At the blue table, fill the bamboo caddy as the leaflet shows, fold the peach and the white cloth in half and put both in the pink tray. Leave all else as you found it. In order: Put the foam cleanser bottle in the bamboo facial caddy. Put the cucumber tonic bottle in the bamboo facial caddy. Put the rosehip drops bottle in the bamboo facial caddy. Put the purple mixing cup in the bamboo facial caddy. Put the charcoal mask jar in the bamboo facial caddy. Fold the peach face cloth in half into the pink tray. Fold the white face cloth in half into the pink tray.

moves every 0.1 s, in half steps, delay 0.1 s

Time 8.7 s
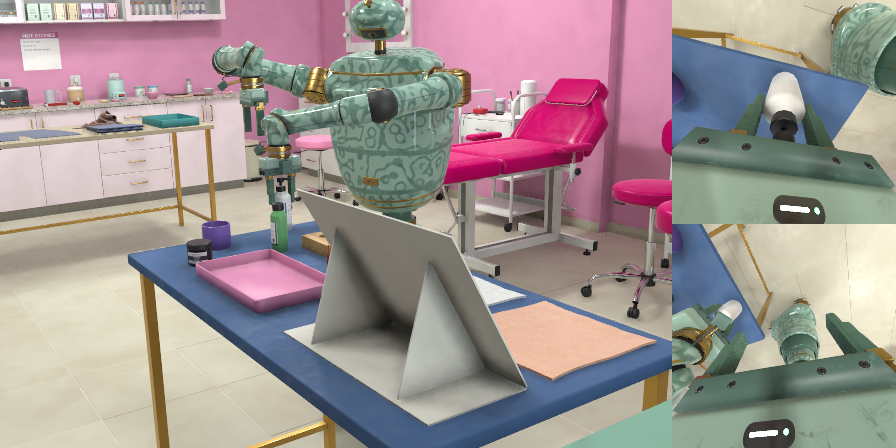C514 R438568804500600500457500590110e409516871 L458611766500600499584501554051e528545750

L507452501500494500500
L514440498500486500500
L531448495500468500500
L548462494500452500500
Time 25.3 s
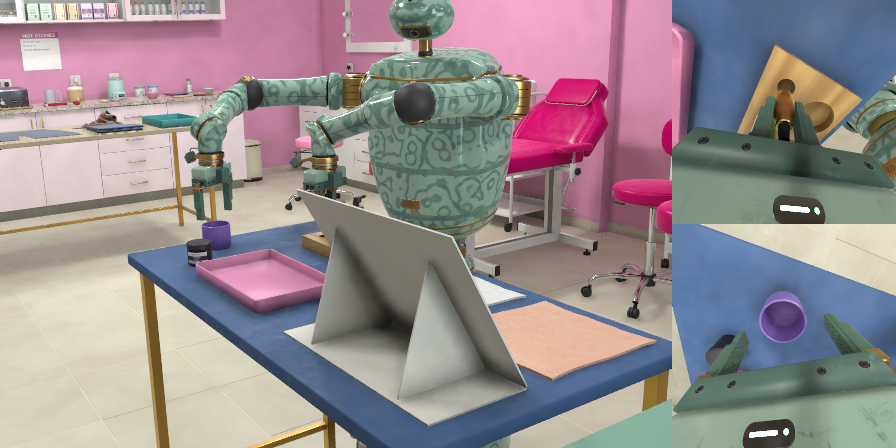C514 R419610723500600500545500589106e436537792 L491611712500600500567500574026e543536665

R501546497 L493502510498500495500
R502558499 L495508509
R501552497 L499512503
R503534497 L502516499
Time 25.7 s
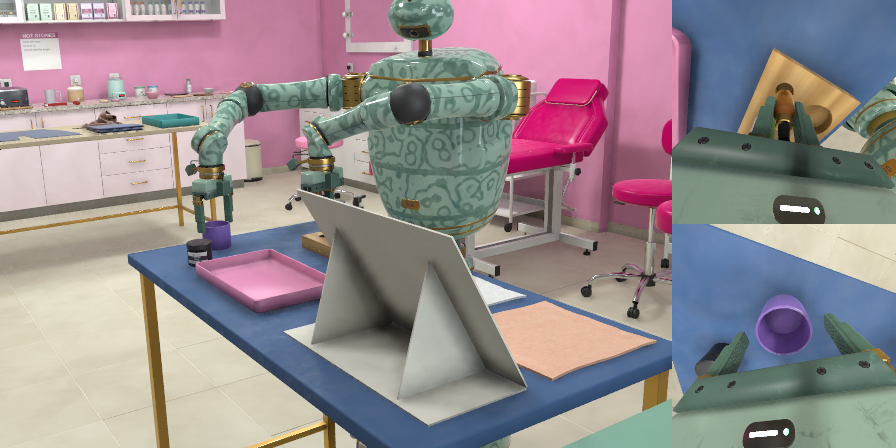C514 R419620723500600500545500589106e436541790 L490613713502600499567500575026e541537667

R502514499 L502520499
L501524502
L501524502
L503528501
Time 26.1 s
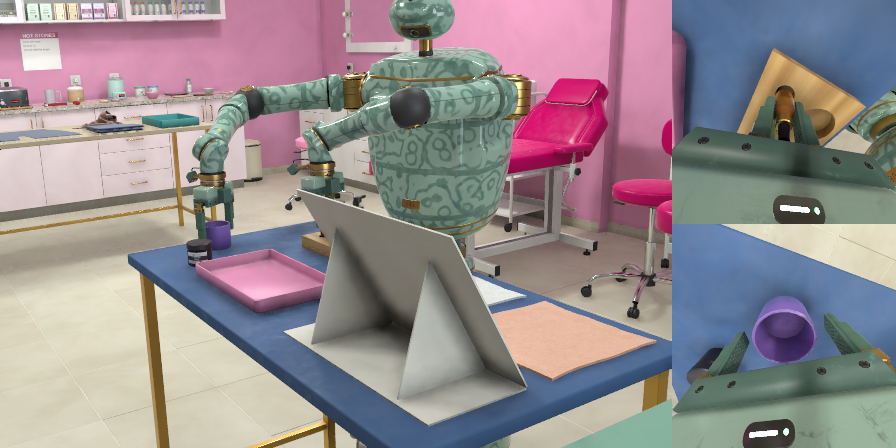C514 R419623722500600500545500589106e436544789 L490616713502600498567500575026e541539668

R497500499499500498500 L502532499
R499500498
hold
L506528495
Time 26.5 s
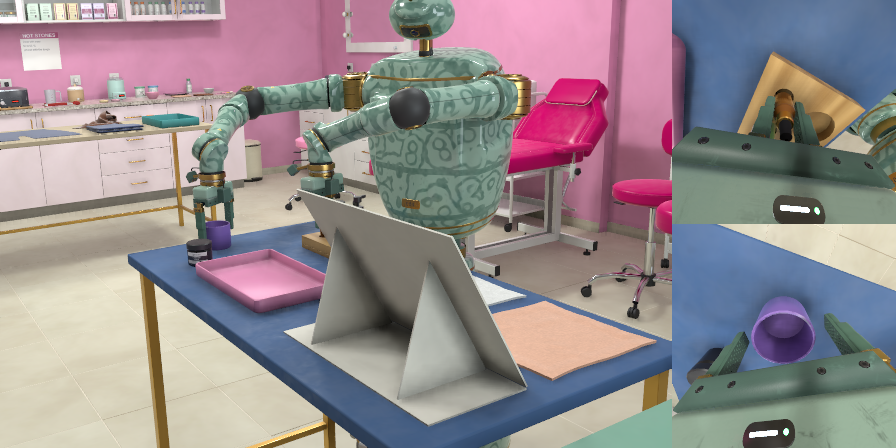C514 R419623723501600500545500589106e437544789 L489616714501600498567501575026e540540668

hold
hold
hold
R498500496 L506526493501500497500
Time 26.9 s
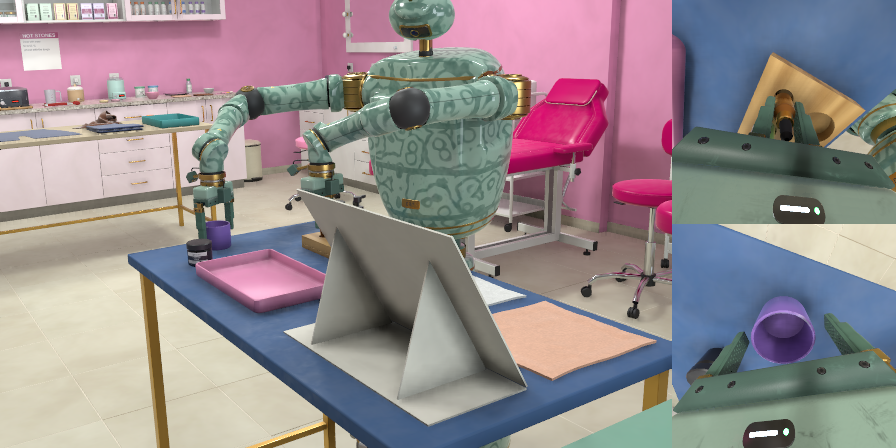C514 R419623723501600500545500589106e436544789 L489616714501600498567501574026e540540668

hold
R498500496
L508526492
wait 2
R501494497
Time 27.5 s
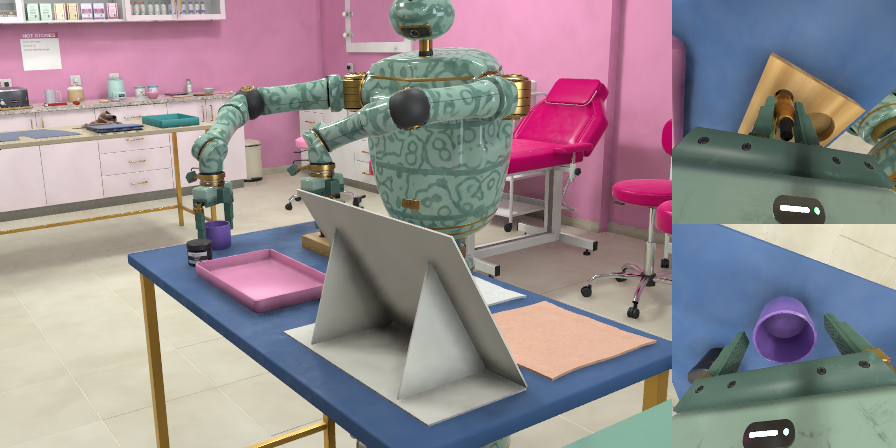C514 R419623722501600500545500589106e437544789 L489616714501600498567501574026e540540668

R501486497
R499476498
R499466498
R499460498
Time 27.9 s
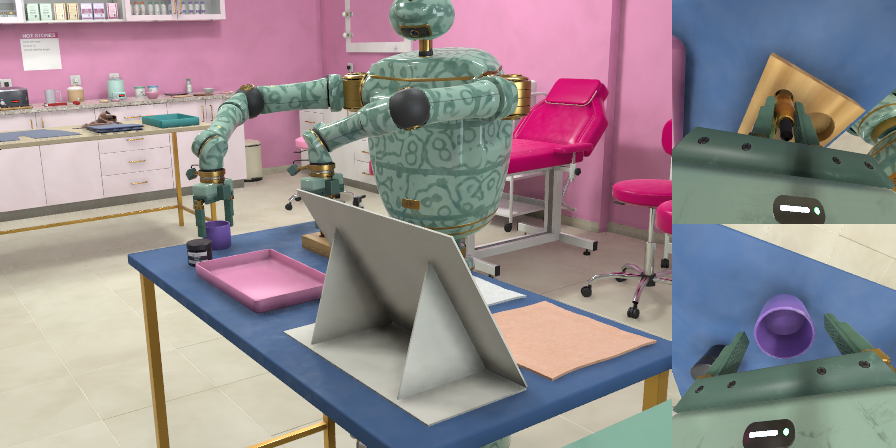C514 R419620722501600500545500589106e436542789 L489616714501600498567501574026e540540668

R499456498
R501458497
R501462497
R499474498
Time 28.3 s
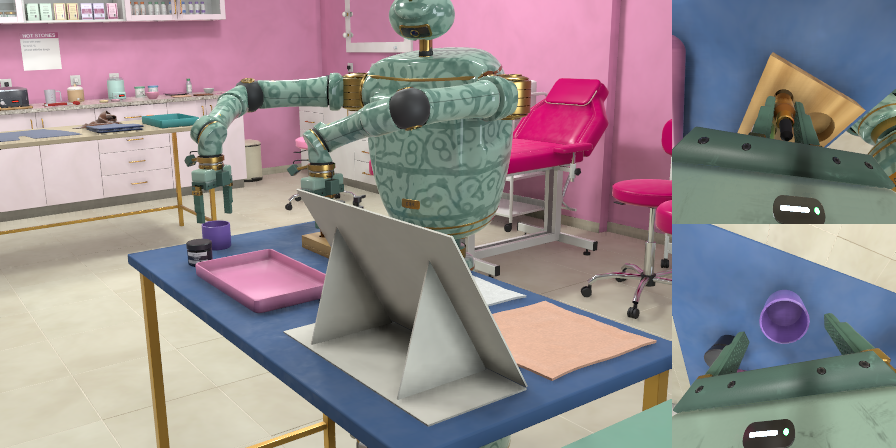C514 R419611722500600499545500589106e436538791 L489616714501600498567501574026e540540668

R499484498
R499492498
hold
hold
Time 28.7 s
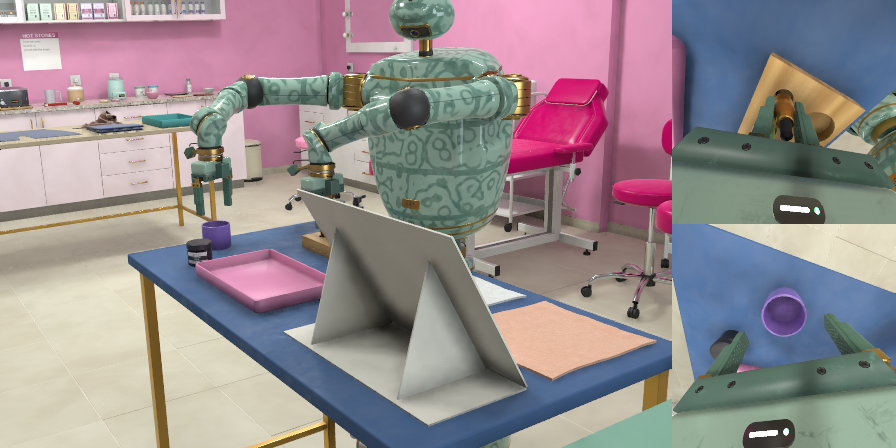C514 R419607722501600500545500589106e436536791 L489616714501600498567501574026e540540668

hold
hold
hold
R499502498
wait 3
R499516498 L503514497499500498500
R499534498 L499502498
R498552501501500502500 L499500498500500500500
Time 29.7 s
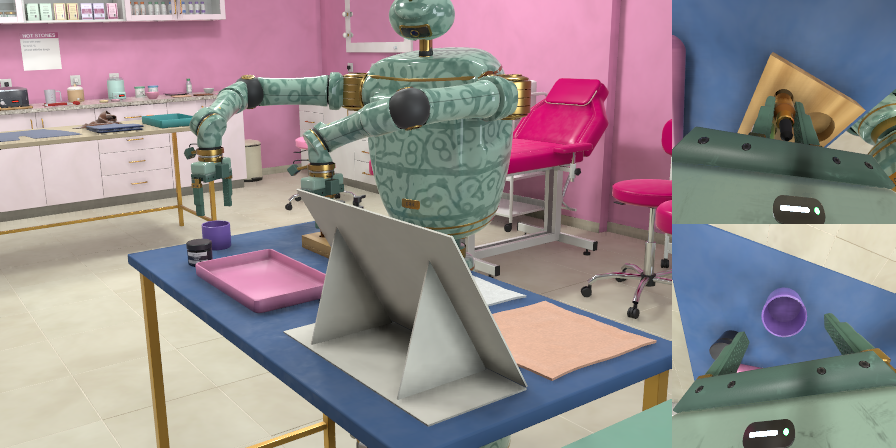C514 R419608722501600500545500589106e436537791 L489616714501600497567501574026e540540668

R498560501 L500500500
R501554502
R501540502
R501524502
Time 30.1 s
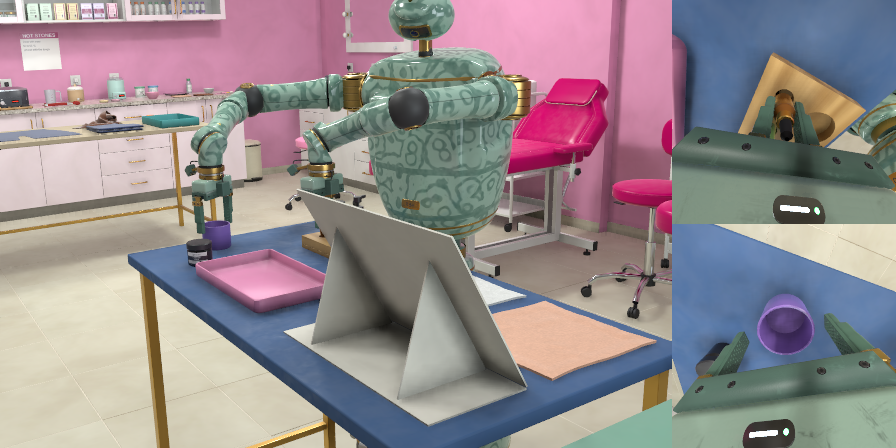C514 R419620722500600500545500589106e436542789 L489616714501600497567501574026e540540668

R500512500500500500460
R500504500500500500460
R502500499500500500460
R503500501500500500460
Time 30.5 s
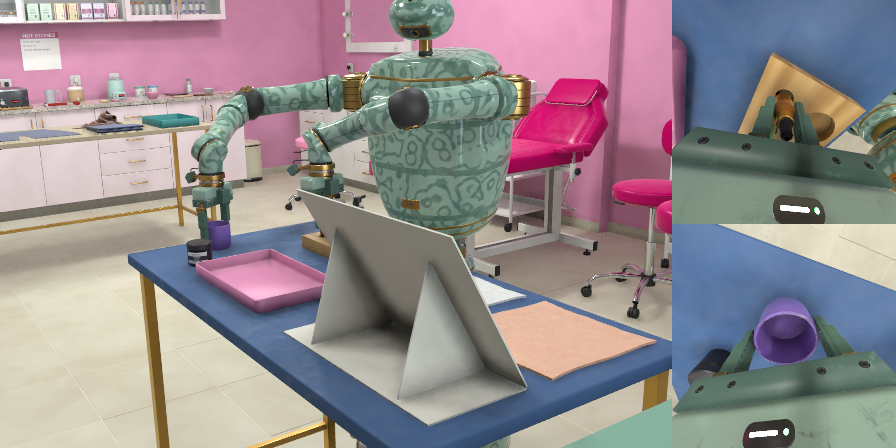C514 R418623722500600500545500589071e437544789 L489616714501600497567501574026e540540669

R501498502500500500490 L500498500
R501488502500500500490 L502488499
R503474501500500500490 L503474497502500499500
R508452503500496500500 L505468498
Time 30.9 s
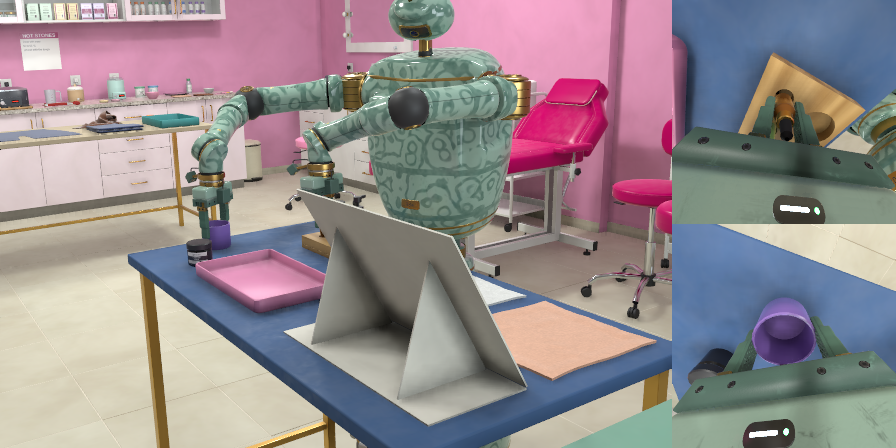C514 R419623722500600500545500589071e436544789 L489615714501600497567501574026e540539668

R516434511500492500500 L505472498501500497500
R534426522500482500500 L504482498
R555428535500472500500
R573430546500462500500
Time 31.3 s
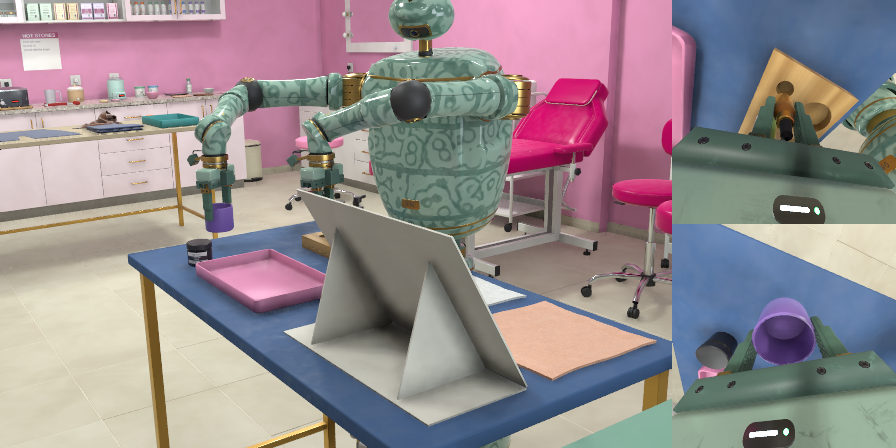C514 R422610725499600500539501592071e436537795 L490610713502600498567500574026e541535667

R583432553502456499500
R580438552503458497500
R574444548503462497500
R555458535502472499500
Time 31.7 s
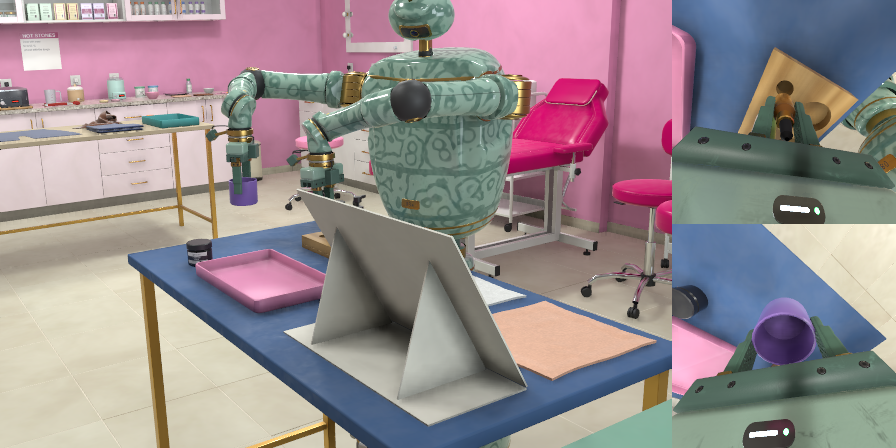C514 R438595735499600499510501599071e438531808 L490610713502600498567500574026e541535667

R537474523502480499500
R518488512
hold
hold
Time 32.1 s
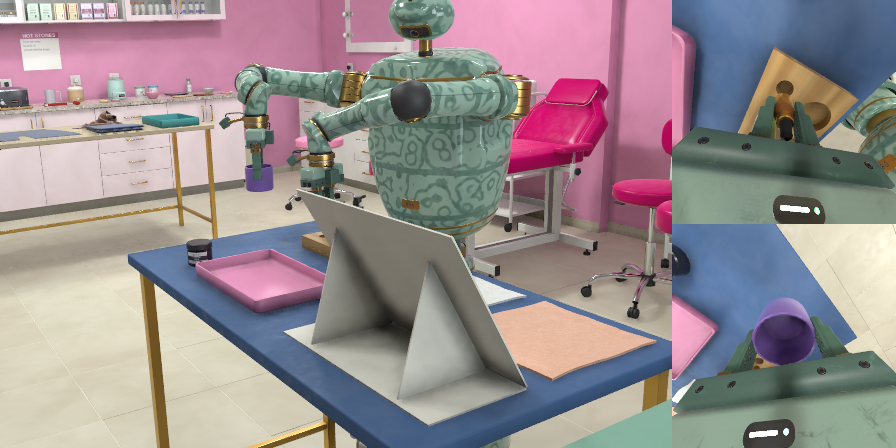C514 R446589741499600500495500600071e439529813 L490610713502600498567500574026e541535667

hold
hold
R503498501
hold
hold
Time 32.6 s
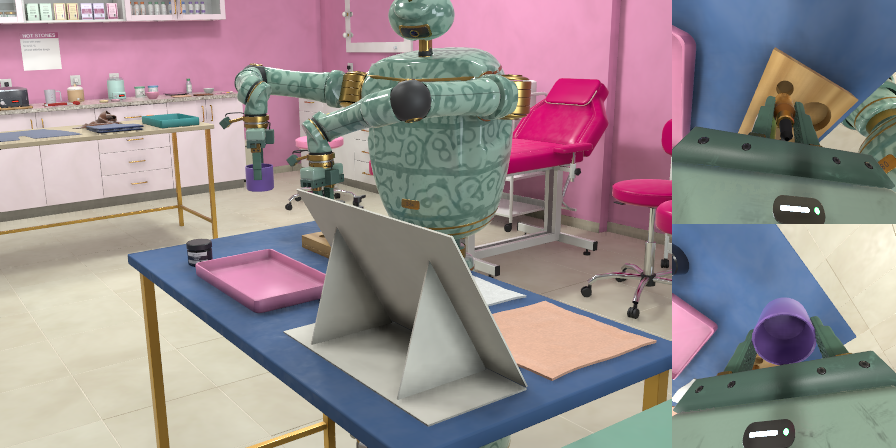C514 R447589741500600500495500600071e439529813 L490610713502600498567500574026e541535667

R501498502
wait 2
R515504495 L501500502504500505500
R532508488 L499502503508500508500
R554514478 L499504503512500512500
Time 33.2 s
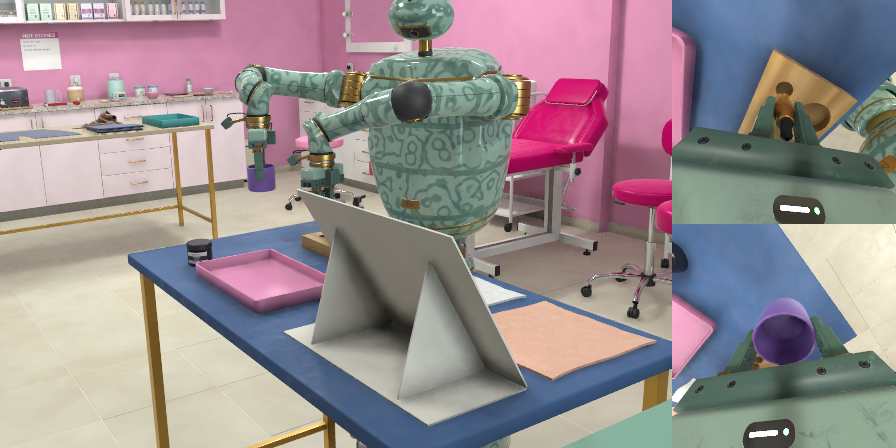C514 R449590740500600500495500600071e439529813 L490610713500600500567500574026e542536667

R567520474 L500506504514500516500
R560518478 L500504504513500514500
R544512485 L499504503509500511500
R521504493
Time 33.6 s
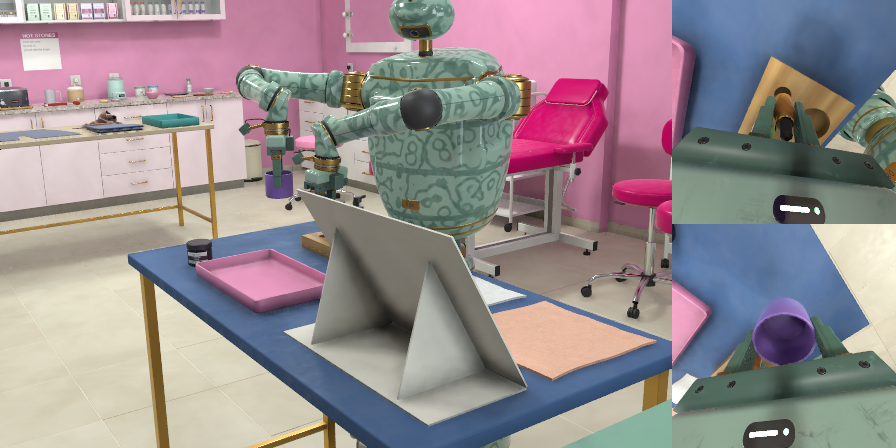C514 R461593735499600500495500600071e437530804 L489611714491599509567500574026e546540661

hold
L501498502
R501500502
hold
L501504502502500499500
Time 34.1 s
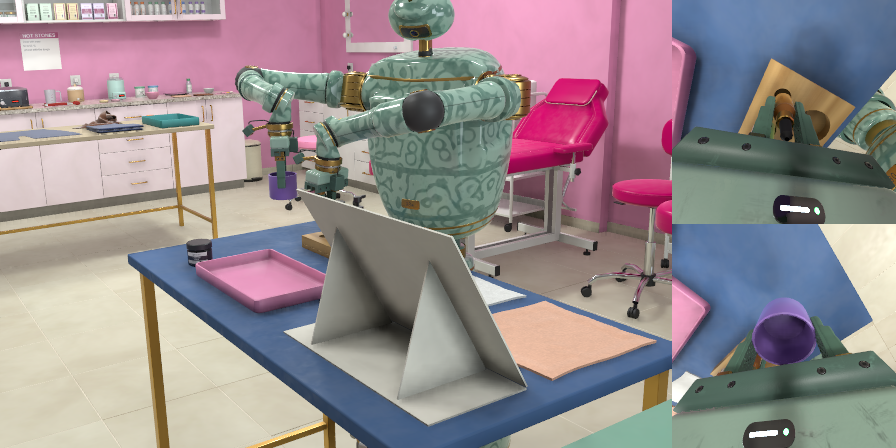C514 R463594735500600500495500600071e437530802 L489611714489599510567500574026e547541660

L499510503
L498514501
L500514500
L503518501
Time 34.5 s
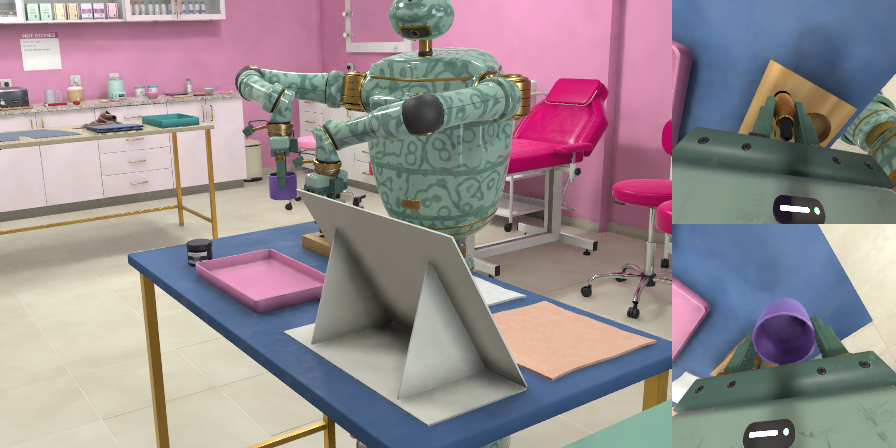C514 R463594735500600500495500600071e437530802 L489614714490599511567499574026e547542660

L503524501
L500526500
L500522500
L502516499
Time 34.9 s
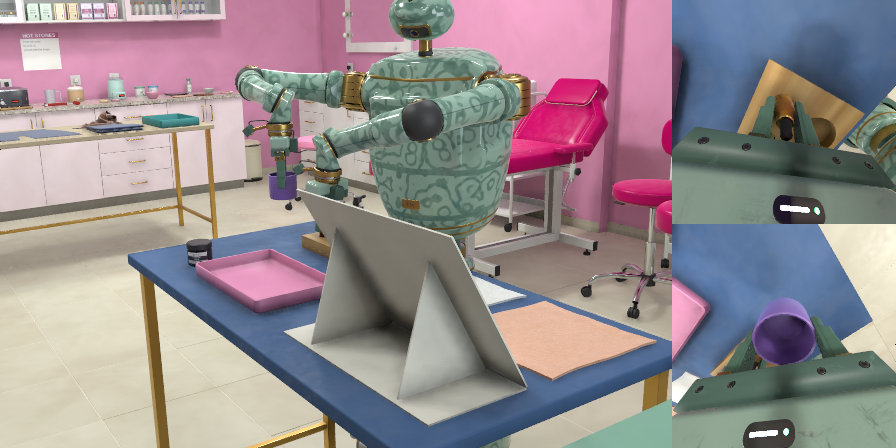C514 R463594735500600500495500600071e437530802 L489619714490599511567499574026e547546661

L502512499
hold
hold
hold
L501500502500500500520
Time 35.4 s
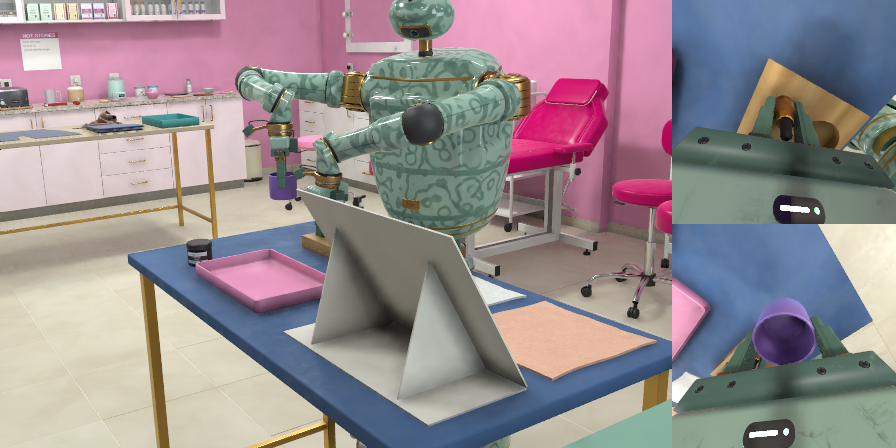C514 R463594735500600500495500600071e437530802 L489621714489599511567499574026e547547661

hold
hold
hold
L500492500
L500478500
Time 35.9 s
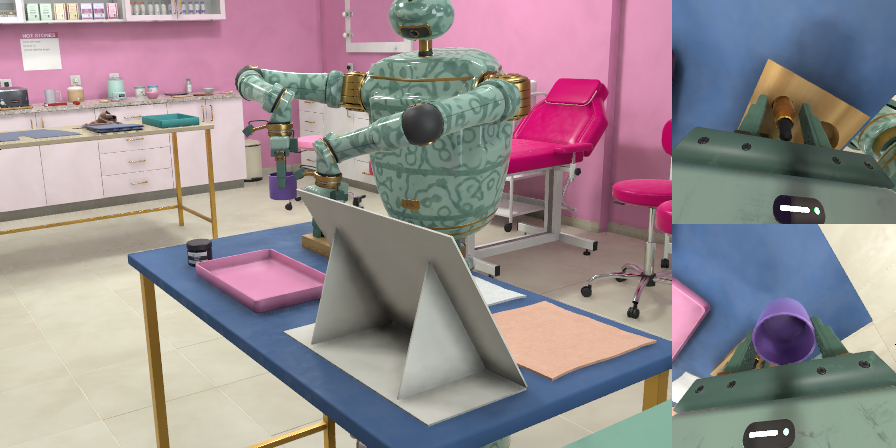C514 R463594735500600500495500600071e437530802 L489621714489599511567499574046e547548661

L500454500
L500428500
R508496499 L505410496
R523494492 L511402491499500498500
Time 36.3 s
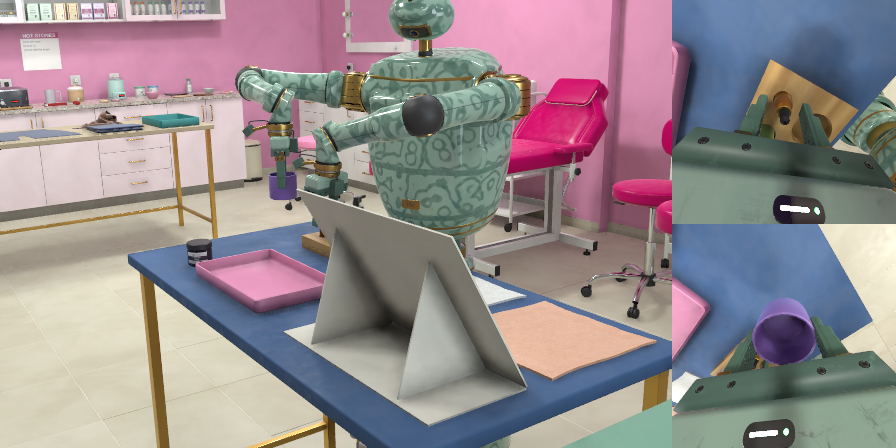C514 R463594735500600500495500600071e437530802 L489612714489599511567499574046e547541660

R545490484 L524402476
R572486475 L539410461498500496500
R593484467 L556424444498500496500
R606482464 L568444430498500496500
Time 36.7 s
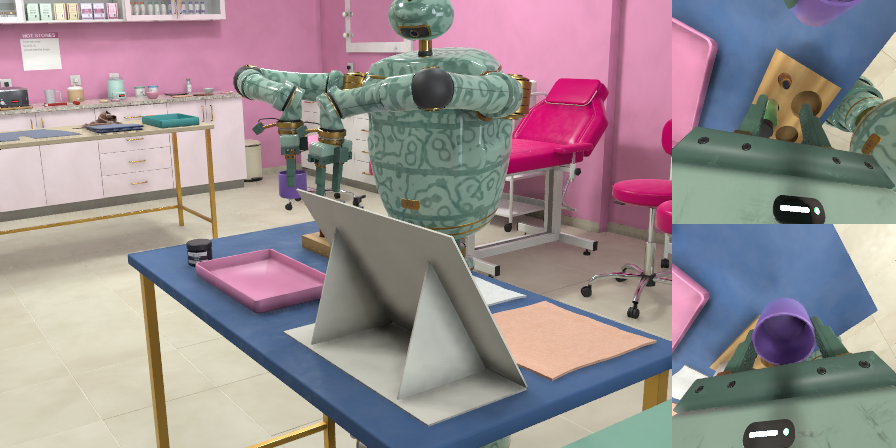C514 R472592731500600500495500600071e437529794 L494592709490599510567499574046e553527655

R612484461e518486389 L577462422498500495500
R612490461497498499500 L583482415496500495500
R601508466 L583494415496500495500
R584532471499500498500 L579500421498500495500
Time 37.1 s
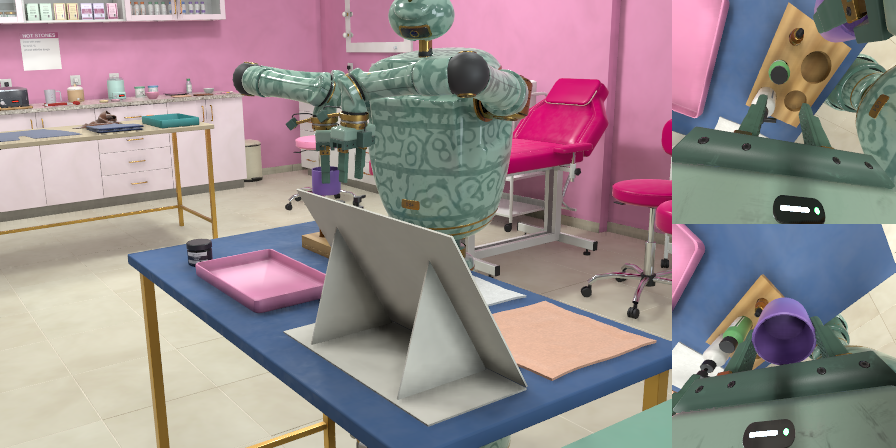C514 R495589723499600500495500600071e441526771 L509583692492599508567500574046e571521645

R561556479 L564500437498500495500
R536578486 L544500456
R519576494 L524500476498500496500
R508556499 L511500491
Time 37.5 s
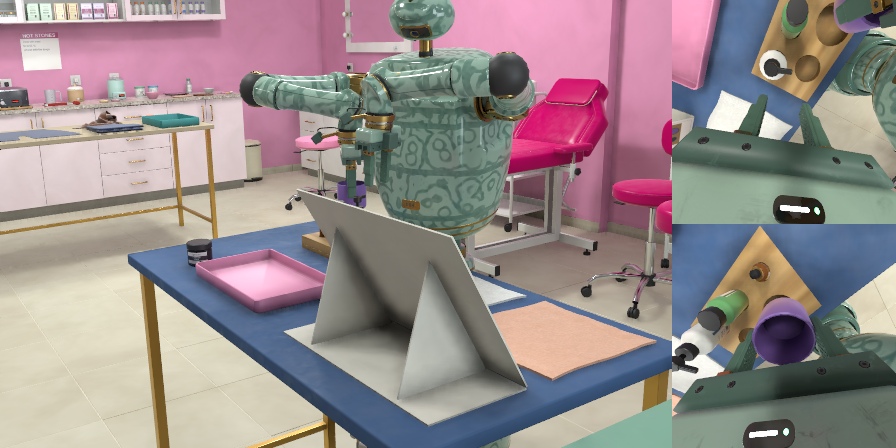C514 R509600718500600500495500600071e447534755 L522583678494600506567500574046e588522639

R504532500
R502514499
L500500500
hold
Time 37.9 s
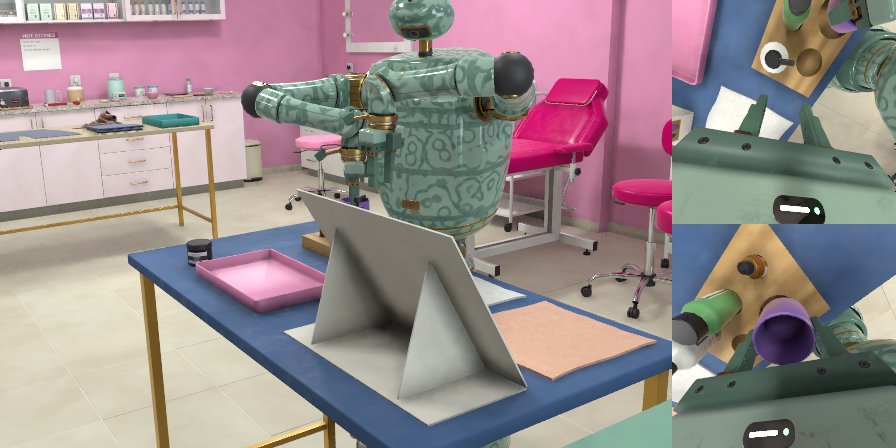C514 R510609718500600500495500600071e448539753 L524583677495600506567499574046e589522638

hold
R501502497
R504506494
R505506491
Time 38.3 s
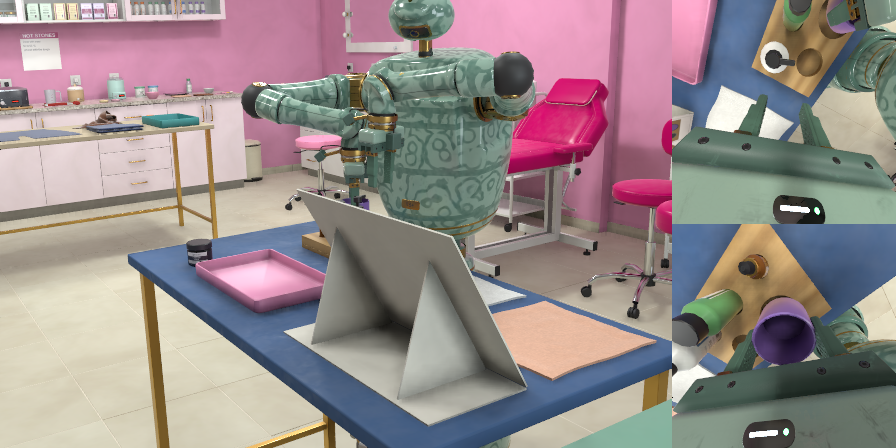C514 R510609718500600500495500600071e448539753 L523583677495600505567499574046e589522638

R504506494498500501500
R501514497
R500522500
R501526502
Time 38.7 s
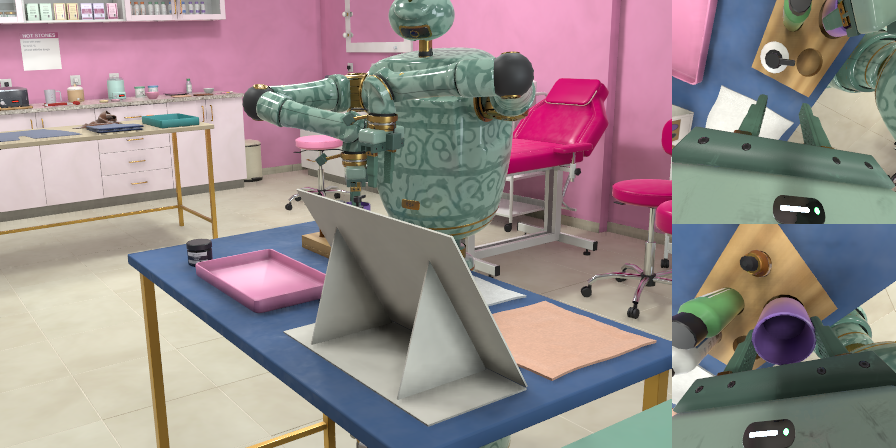C514 R511612716500600499495501600071e448541752 L524583677495600505567499574046e589522638

R501524502
R501524502
R500524500
R500518500
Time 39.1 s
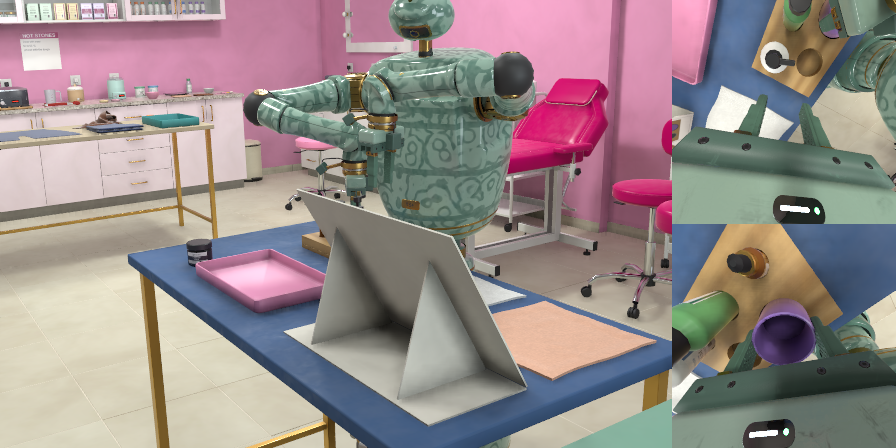C514 R511618716500600499495501600071e449544751 L523583677495600506567499574046e589522638

R500510500
R503504501
R503502501
R501500502
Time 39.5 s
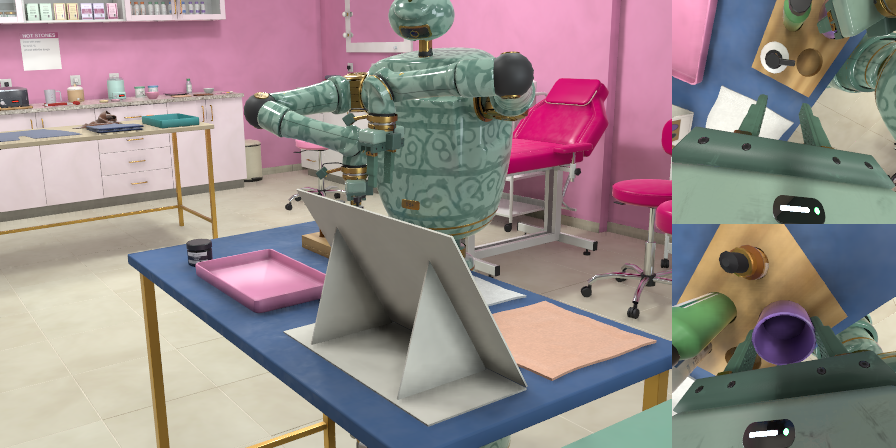C514 R511620716500600499495501600071e449546751 L523583677495600506567499574046e589522638

hold
R500498500501500502523
hold
R501500502500500500500
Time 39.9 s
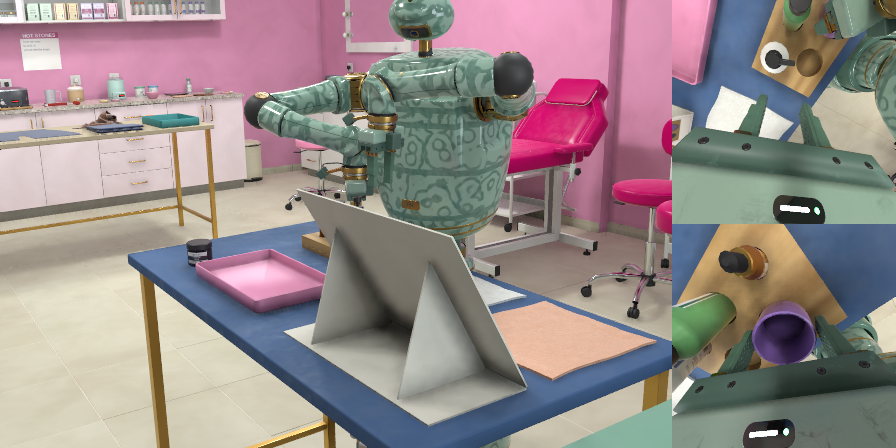C514 R511620716499600499495501600094e449546751 L523583677495600506567499574046e589522638

R501500502
R501496502
R500484500
R500468500
